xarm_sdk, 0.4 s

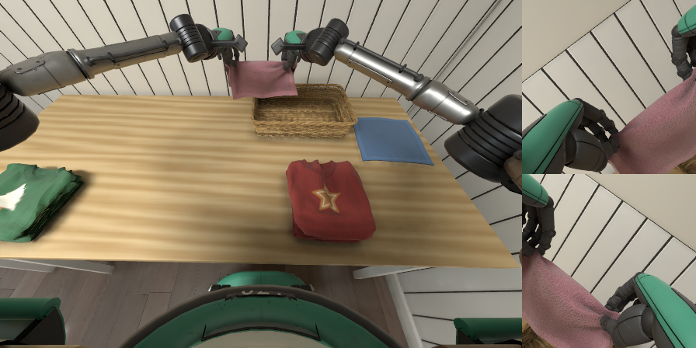R 737 -80 237, 47 16 -87, 85 17 49, 1, tips 15 43 122, 17 60 126, 4 60 126, -13 52 122, -28 54 109. L 740 89 243, 47 -14 -87, -86 16 -49, 0, tips 20 -46 121, 24 -62 126, 3 -58 125, -12 -54 121, -27 -56 109. Base. Head 0 49. Camera 125 -2 498, 57 0 -82, 0 -100 0
right.set_servo_cartesian([737.4, -80.0, 237.1, 150.6, -3.4, 103.1])
right.set_gripper_position(13)
right.move_thumb(14.9, 43.5, 121.9)
right.move_index(16.8, 60.3, 126.0)
right.move_middle(3.6, 59.7, 126.3)
right.move_ring(-12.8, 52.4, 122.4)
right.move_little(-28.0, 53.8, 109.1)
left.set_servo_cartesian([740.3, 88.7, 242.7, -150.7, -2.4, -102.0])
left.set_gripper_position(0)
left.move_thumb(20.4, -46.4, 121.0)
left.move_index(24.3, -62.5, 126.2)
left.move_middle(3.4, -58.1, 124.9)
left.move_ring(-12.3, -53.9, 121.5)
left.move_little(-27.3, -55.5, 109.2)
base.move(0.0, 0.0, 0.0)
head.move(0.0, 48.7)

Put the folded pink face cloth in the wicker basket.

right.set_servo_cartesian([737.3, -78.7, 237.3, 150.5, -3.3, 103.1])
right.set_gripper_position(0)
right.move_thumb(19.2, 69.3, 108.0)
right.move_index(19.4, 38.5, 117.2)
right.move_middle(4.8, 47.7, 120.5)
right.move_ring(-12.7, 51.4, 122.0)
right.move_little(-27.9, 54.3, 109.1)
left.set_servo_cartesian([740.3, 90.1, 242.7, -150.7, -2.4, -102.0])
left.move_thumb(19.3, -70.3, 107.7)
left.move_index(20.2, -41.2, 117.4)
left.move_middle(4.2, -49.3, 120.4)
left.move_ring(-12.3, -54.6, 121.5)
left.move_little(-27.2, -55.5, 109.2)
base.move(1.5, -99.0, -0.5)
head.move(-0.1, 48.6)
